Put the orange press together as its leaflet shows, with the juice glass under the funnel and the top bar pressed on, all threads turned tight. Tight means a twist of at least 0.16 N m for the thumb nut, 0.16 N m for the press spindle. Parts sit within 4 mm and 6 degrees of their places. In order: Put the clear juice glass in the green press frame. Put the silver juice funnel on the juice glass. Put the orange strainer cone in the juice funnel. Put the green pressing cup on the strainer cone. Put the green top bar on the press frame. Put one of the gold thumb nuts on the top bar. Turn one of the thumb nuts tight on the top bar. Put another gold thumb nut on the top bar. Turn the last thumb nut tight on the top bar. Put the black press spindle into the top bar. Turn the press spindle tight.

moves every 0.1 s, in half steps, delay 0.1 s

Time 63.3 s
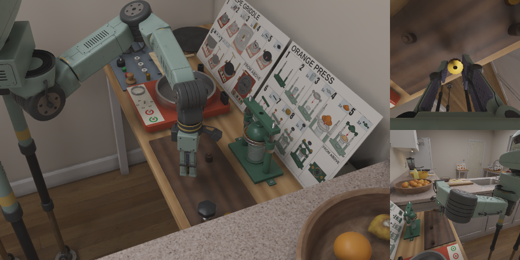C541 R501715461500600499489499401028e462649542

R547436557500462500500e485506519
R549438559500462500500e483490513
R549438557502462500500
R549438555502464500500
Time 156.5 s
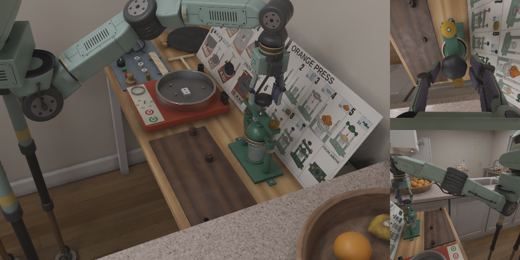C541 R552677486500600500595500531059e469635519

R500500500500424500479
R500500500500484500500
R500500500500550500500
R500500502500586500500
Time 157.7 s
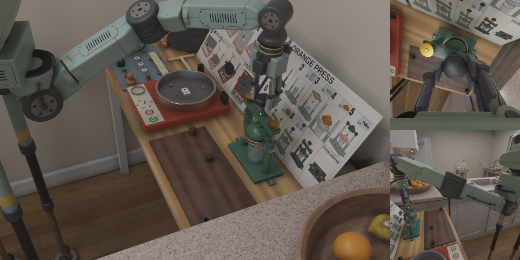C541 R551678486500600500561500421046e471638521

R504500502500608500500
R504500502500608498500
R504500502498608498500
R504500502498608500500
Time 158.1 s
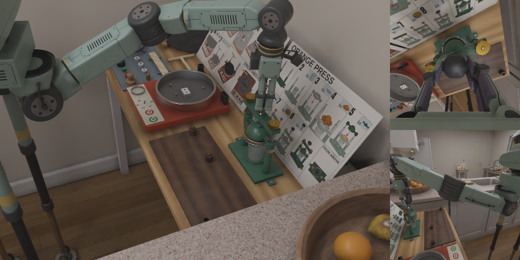C541 R551678486500600500486500401046e472641521

R504500500498608500500
R504500500498608498500
R504500500498610498500
R504500500498608500500
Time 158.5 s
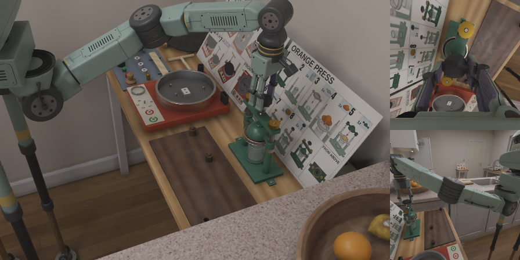C541 R551678486500600500419500442046e472643522

R504500498498608500500
R502500498498608500500
R502500498498608500500
R502500498498610500500
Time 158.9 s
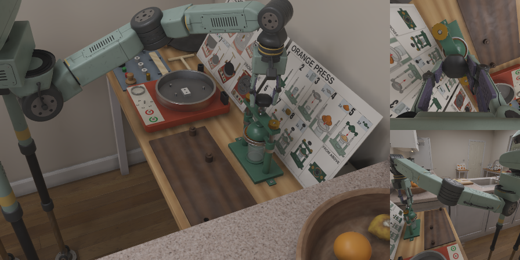C541 R551678487500600500401500517046e473645522

R502500498500608500500
R500500498500608500500
R500500498500606500500
R500500498500608500500
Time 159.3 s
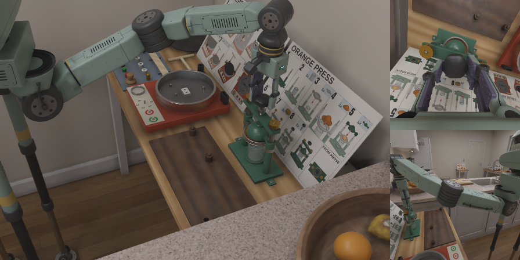C541 R551678486500600500444500583046e474646522

R500500500500606500500
R500500500500596500500
R500500500500580500500
R498500500500550500500
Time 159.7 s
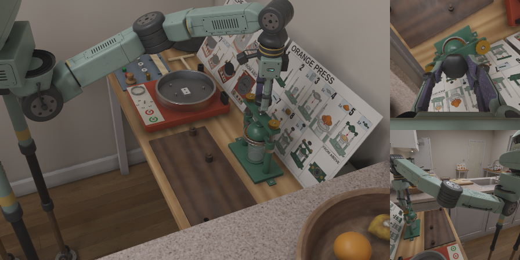C541 R552678486500600500515500599046e474648522

hold
hold
hold
R500500502500466500513
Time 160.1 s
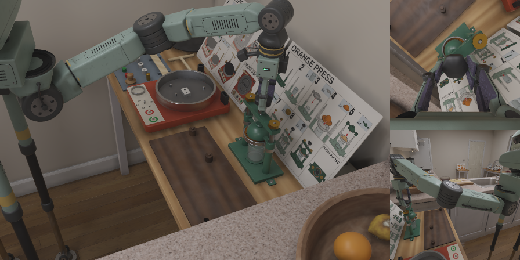C541 R552678486500600500529500596046e474648522

R500500502500430502500
R500500500500408500500
R500500500500400500500
R500500500500394500500
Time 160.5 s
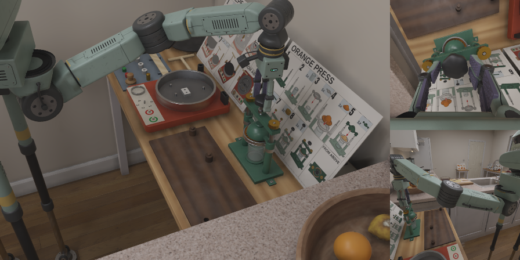C541 R551678486500600500477500597059e474647522

R500500500500392500500
R500500500500392500500
R500498500500392500500
R500498500500394500500
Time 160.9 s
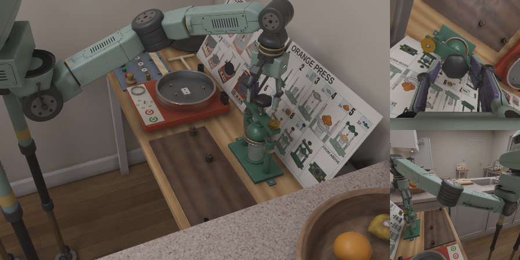C541 R551678486500600500414500552059e474646522

R500500500500392500500
R500500500500394500500
R500500500500392500500
R500500500500396500500
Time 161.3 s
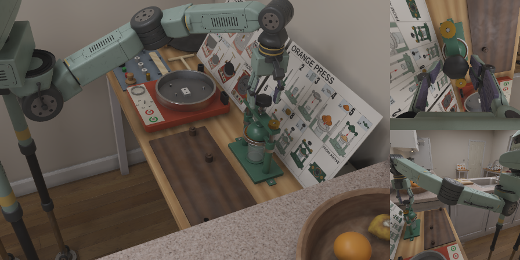C541 R552678486500600500403500475059e473644522

R500500500500392500500
R500500500500394500500
R500500500500394500500
R500500500500394500500
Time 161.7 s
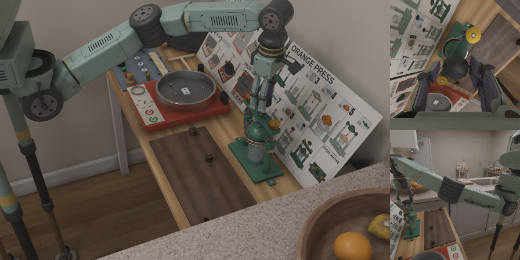C541 R552678486500600500451500413059e472643522

R500500500500392500500
R498500500500394500500
R498500500500392500500
R500500500500394500500
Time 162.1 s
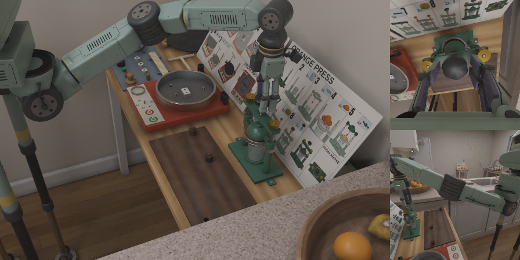C541 R551678486500600500529500404059e471640521

R500500500500396502500
R500500500500394502500
R500500500500392500500
R500498500500392500500
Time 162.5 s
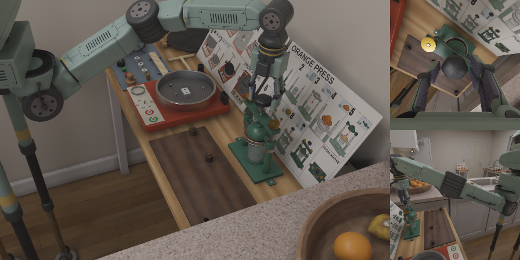C541 R551678486500600500589500454059e471638520

R500498500500394500500
R500500500500396500500
R500502500502394500500
R500500500500406500500
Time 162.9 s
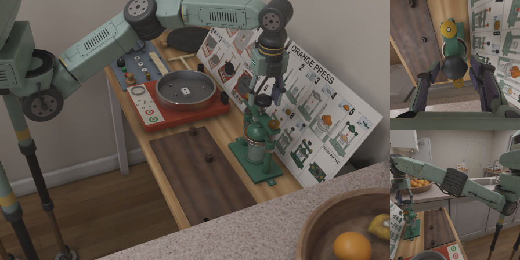C541 R551678486500600500595500531059e469635520

R500500500500426500479
R500500500500484500500
R500500500500548500500
R500500500500586500500
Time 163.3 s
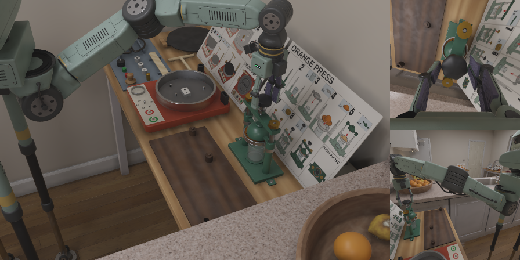C541 R551678486500600500581500559053e469634519

R500500500500602500500
R502500502500606500500
R502500502498606500500
R502500502498608500500
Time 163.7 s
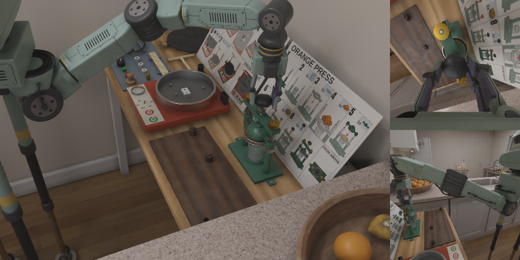C541 R551678486500600500599500488046e470636520

R502500502500608500490
R502500502500608500500
R502500502500608500500
R502500502500606498500
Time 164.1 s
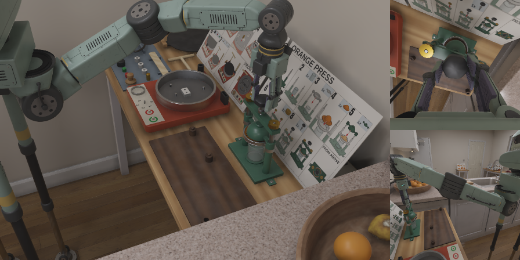C541 R551678486499600500560500420046e471639521

R502500502500608498500
R504500500500606500500
R504500500498608500500
R502500500498608498500
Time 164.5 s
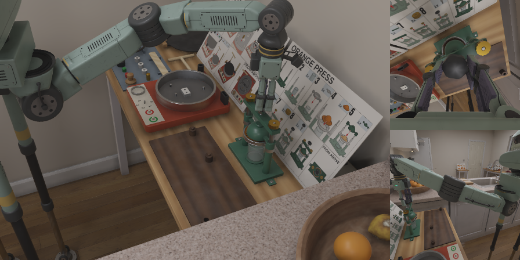C541 R551678486499600500484500401046e472641521

R502500500498606498500
R502500500498604500500
R502500500498606500500
R502500500498610500500
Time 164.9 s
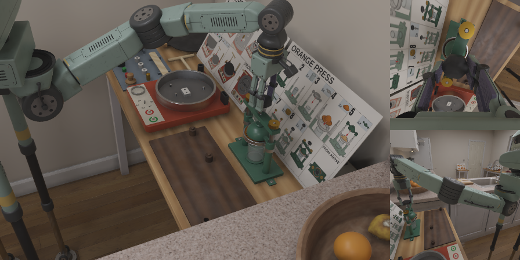C541 R551679486500600501418500442046e472643522

R502500500498606500500
R502500500498606500500
R502500500498608500500
R502500500500606502500
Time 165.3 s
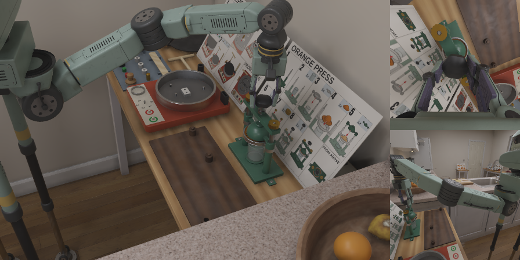C541 R551679486500600500402500518046e473645522

R502500500500608500500
R500500500500608500500
R500500500500606500500
R500500500500608500500
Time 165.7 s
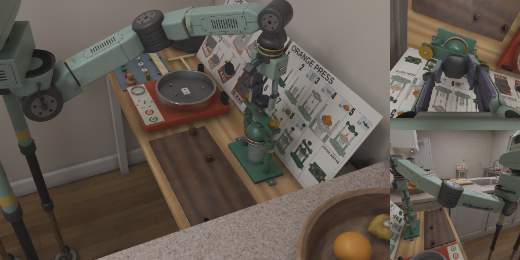C541 R551679486500600500444500583046e474647522

R500500500500606500500
R500500500500596500500
R500500500500582500500
R500500500500548500500
